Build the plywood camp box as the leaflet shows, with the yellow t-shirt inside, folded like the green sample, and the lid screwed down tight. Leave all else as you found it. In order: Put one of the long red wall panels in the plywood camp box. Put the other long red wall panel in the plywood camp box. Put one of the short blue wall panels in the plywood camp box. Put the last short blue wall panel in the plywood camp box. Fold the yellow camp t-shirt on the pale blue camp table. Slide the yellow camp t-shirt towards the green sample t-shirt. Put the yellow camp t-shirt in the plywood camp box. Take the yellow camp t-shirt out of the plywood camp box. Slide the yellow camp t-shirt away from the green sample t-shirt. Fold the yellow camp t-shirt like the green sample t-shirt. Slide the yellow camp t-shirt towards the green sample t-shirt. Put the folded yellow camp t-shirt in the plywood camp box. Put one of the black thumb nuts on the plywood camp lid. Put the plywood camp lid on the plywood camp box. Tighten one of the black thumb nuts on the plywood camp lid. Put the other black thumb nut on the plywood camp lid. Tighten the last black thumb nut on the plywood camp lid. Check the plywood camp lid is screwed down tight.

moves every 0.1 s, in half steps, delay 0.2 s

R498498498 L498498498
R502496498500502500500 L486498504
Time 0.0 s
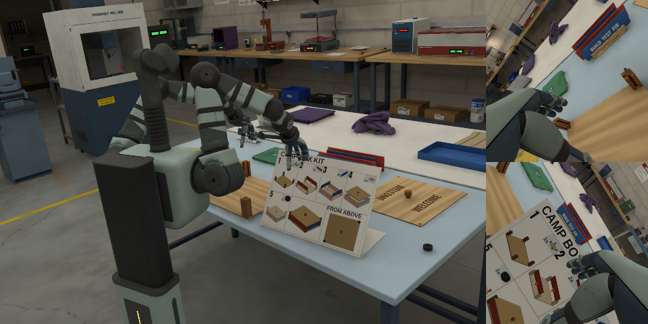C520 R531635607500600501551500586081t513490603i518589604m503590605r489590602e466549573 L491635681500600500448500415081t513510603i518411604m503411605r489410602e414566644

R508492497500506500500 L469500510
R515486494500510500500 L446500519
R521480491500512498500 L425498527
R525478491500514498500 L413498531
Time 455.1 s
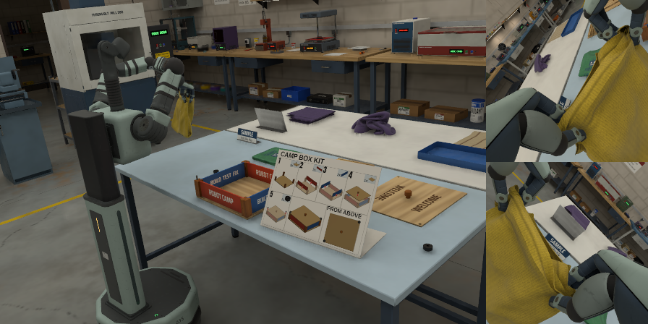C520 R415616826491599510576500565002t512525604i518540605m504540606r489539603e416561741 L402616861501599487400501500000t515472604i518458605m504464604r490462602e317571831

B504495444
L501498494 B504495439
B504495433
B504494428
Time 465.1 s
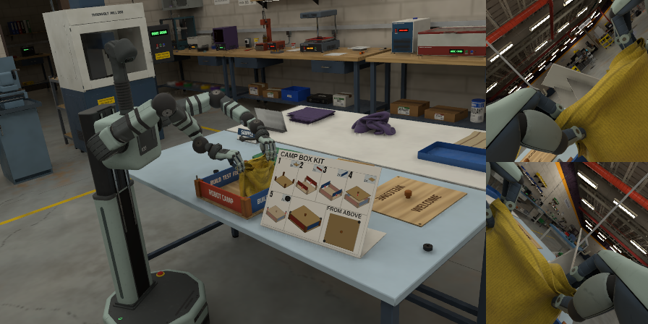C520 R483661670551585485571449452001t509527604i518539605m504542607r489540603e415584660 L510661694506585448463551578000t517470604i518457606m504466602r490462602e455610788

R482516516503500506500 L482516516506502501500
R486512514502500504500 L484512514
R487508510 L487508510504500502500
Re499500508
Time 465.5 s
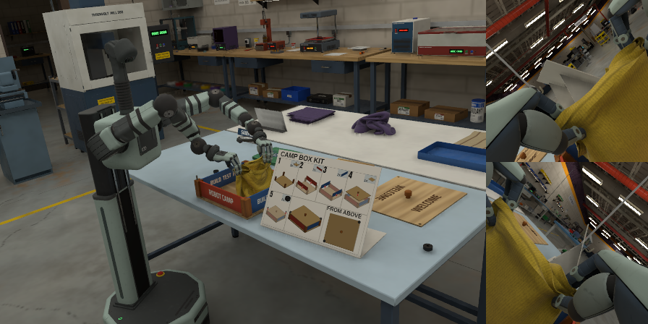C520 R479665674547587487573453451001t509527604i518539605m504542607r489540603e415586663 L507665698505587451463548580000t517470604i518457606m504466602r490462602e453609791

hold
hold
hold
hold
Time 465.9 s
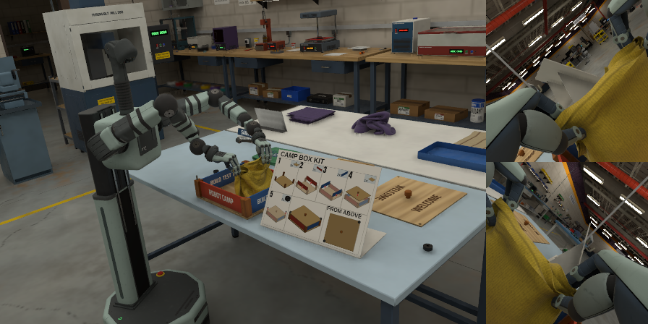C520 R478665675547587487574453451001t509527604i518539605m504542607r489540603e415586665 L506665699505587452463546580000t517470604i518457606m504466602r490462602e453609793

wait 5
R496500500 L496500500
R492504503502500502500 L494502503
R491508507502498504500 L491506507504500502500
R487512512503498506500 L485512512506500501500
R482516516505498507500 L482516516508502501500
R480518519505498507500 L480518519508502503500
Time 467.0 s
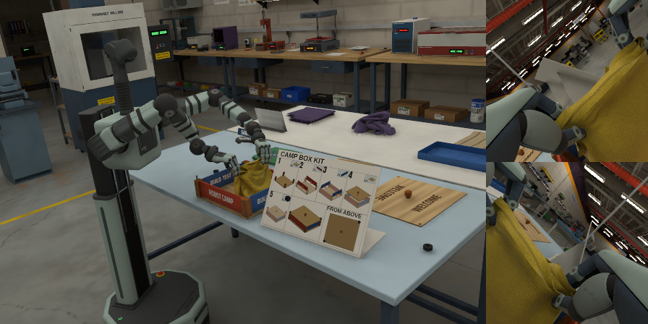C520 R477667676546588488574455451001t509527604i518539605m504542607r489540603e415586664 L505666700504588453463545581000t517470604i518457606m504466602r490462602e452609793

R482518518505498507500 L482518516508502503500
R482518516505500509500 L482518516508502503500
R482518516505500509500 L482518516508502503500
R482518518505498507500 L482518516508500503500
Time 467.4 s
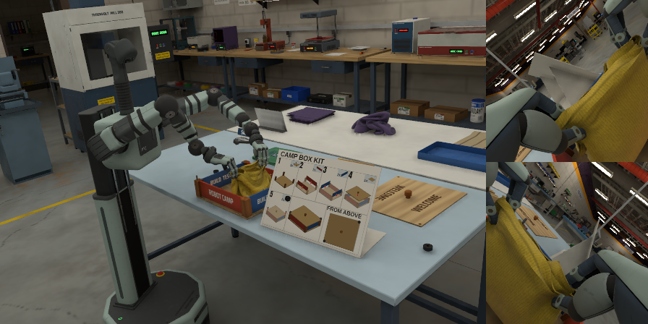C520 R474671680541591492577461450001t509527604i518539605m504542607r489540603e416588665 L502671704502591458463540584000t517470604i518457606m504466602r490462602e451609795

R480518519505498507500 L480518517510500503500
R480518517505498507500 L482516516508502503500
R482518516505498507500 L482518516508502503500
R482518516505498507500 L480518517508502503500
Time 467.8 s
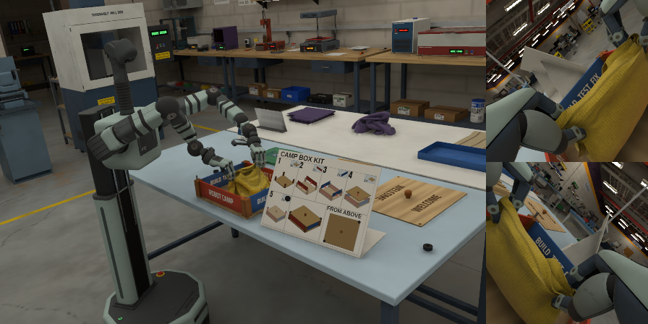C520 R470675684535594495580468450001t509527604i518539605m504542607r489540603e417589666 L498675708500593464462533586000t517470604i518457606m504466602r490462602e450608797

R482516516505498509500 L482516516510502503500
R482516518505498509500 L482518518511500505500
R482516518505498509500 L482516516511502505500
R482518516505500507500 L482516516510502503500
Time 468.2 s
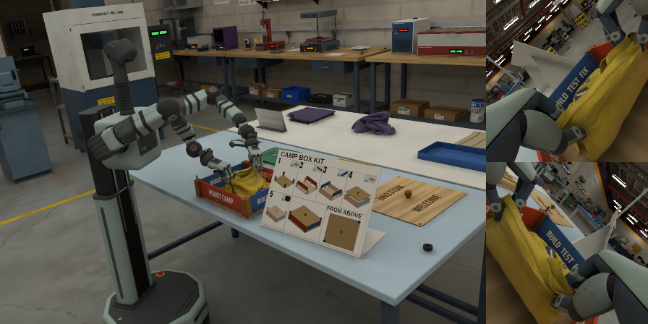C520 R467679688529596499583475450001t509527604i518539604m504542607r489540603e417591666 L495679712497595470463527589000t517470604i518457606m504466602r490462602e449607798

R482518516505500509500 L480516517510502503500
R482518518505498509500 L480518519510500503500
R482516518505498507500 L482516516508502503500
R484512514505498507500 L486514514508502503500
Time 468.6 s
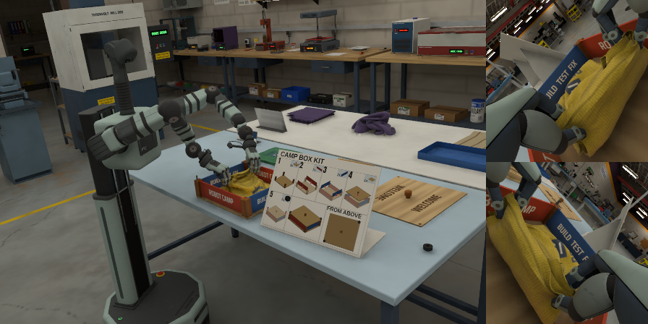C520 R463683692522597503584482450001t509527604i518539604m504542607r489540603e418593667 L491684716494597478463519591000t517470604i518457606m504466602r490462602e449606799

R487508510 L489508509506500503500
R493504505502500502500
L494500501
hold
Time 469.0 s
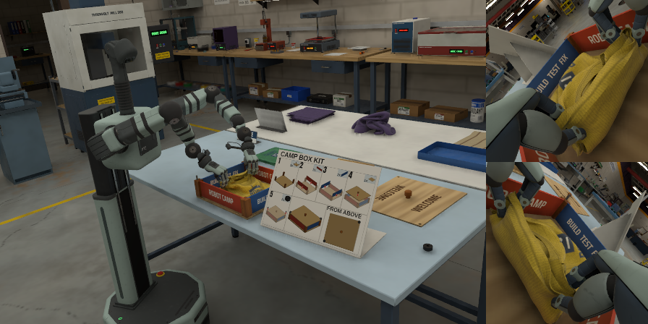C520 R460687696517598506586488450001t509527604i518539604m504542607r489539603e418594667 L488687720492598483463513592000t517470604i518457606m504466602r490462602e448606799

Ri497481489
hold
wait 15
R494500501500500502500 L496500502
R492504503 L495502505502502500500
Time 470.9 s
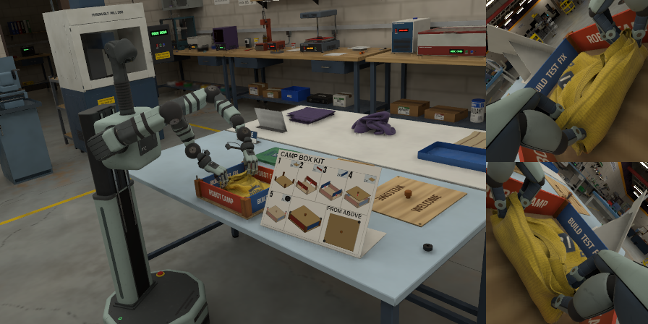C520 R460687696517598507586488450001t509527604i518539604m504542607r489539603e419594668 L488687720491598483463512592000t517470604i518457606m504466602r490462602e448606799

R489506507502500504500 L491506509504502502500
R487508510502500504500 L489506511506500501500
R487508510502498504500 L487506512506500501500
R487508510503498506500 L487506512506502501500e498506504
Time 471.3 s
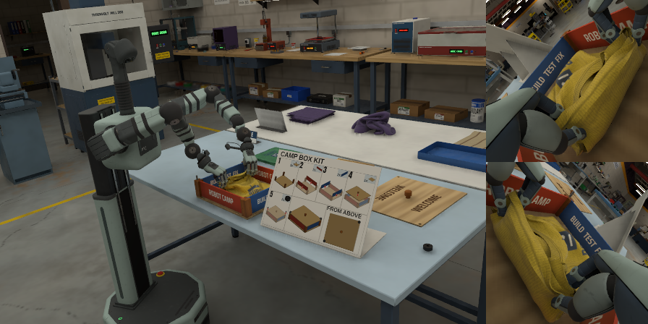C520 R459688697515599507586491450001t509527604i518539604m504542607r489539603e419595668 L487688722491598485464510593000t517471604i518457606m504466602r490462602e448606799

R485508510503500506500 L489508511506502501500
R485510510503500506500 L489508511504500502500
R487508510 L488508514504500502500
R487508510502498504500 L488508514506502501500
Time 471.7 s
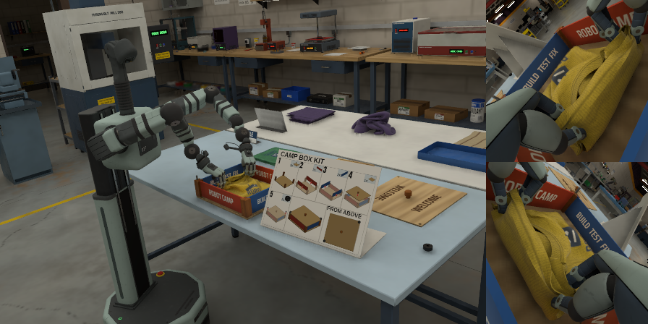C520 R456690700511599509587495450001t509527604i518539604m504542607r489539603e419596669 L485690724490599490464506593000t517471604i518457606m504466602r490462602e447606800

R489506509502500504500 L491506509506502501500
R491504505502500504500 L493504505
R494502503
hold
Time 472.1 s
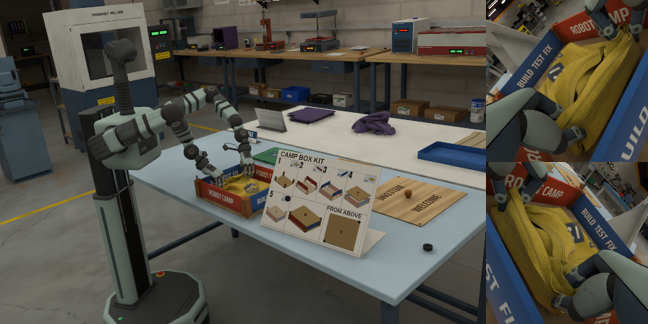C520 R454692702509599511587498451001t509526604i518539604m504542607r489539603e419597669 L483692727488599493465502594000t517471604i518457606m504466602r490462602e447606801

L498498500
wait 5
Rt507532486 L498498500502500502500t500469484m501504498r500499501
R498498498502500502500t506522491i499491495m500497496r500506501 Lt499479491i498513494m500495501r499492502
Rt504502499i500512501m499510499r499516501 L498498498504500502500t497500499i500493500m499481504r498482502
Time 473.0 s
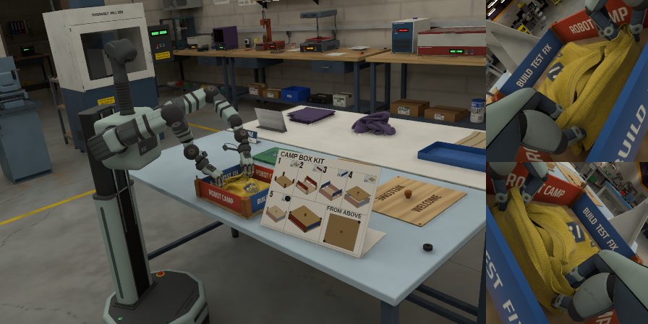C520 R454692702508599511587499451001t509526604i518539604m504542607r489539603e419598669 L483692727488599493465502594000t517471604i518457606m504466602r490462602e447606801

R496498498502498504500t504485501i501526501m500523499r499524500 L498498498504500502500t496517501i500478500m499469504r498471501
R496498498502498504500t504481501r501520499 L498496500504502502500t496522501i500477499m500469502r501481499
R498498498502500504500t502483501i502520499m500514499r502511499 L496496500506502501500t497519500i498480498m501480499
R498498500502500504500t501493500i500508500m500508500r501507499 L496498498506500501500t499508499i499492499m501492499r502495498
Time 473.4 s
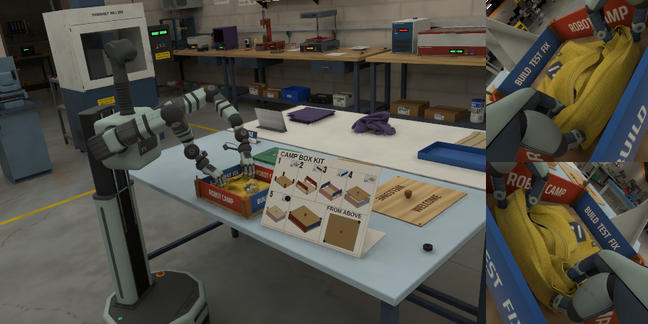C520 R454692702505599513587501452022t512521604i517556606m503556606r488558603e419597668 L483692727487599496465499594020t514477605i519444606m503444606r488440604e447605800

R498498500503500506500t500499500i500503500m500504500 L496498498504500502500m500499500
R498498498503500506500 L498498498504500503500t500499500
R500496498504498503500 L498498498506500503500
R498498498504498503500r500501500 L498498498506502501500
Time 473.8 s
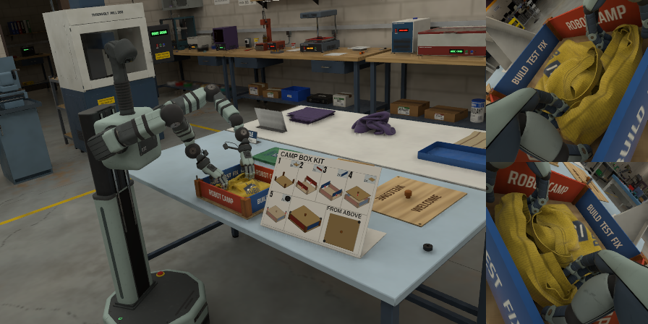C520 R454692703502599514587505452044t513510605i518568606m503567605r489567602e419597666 L483692728485599500465495594045t512490604i518432605m504432605r490433602e448604799

R498498498502500504500 L498496498504502502500
R498498498502500504500 L498496500504500502500
R498498500502500504500 L498498500504500502500
R496498500502500504500 L498498498506500501500
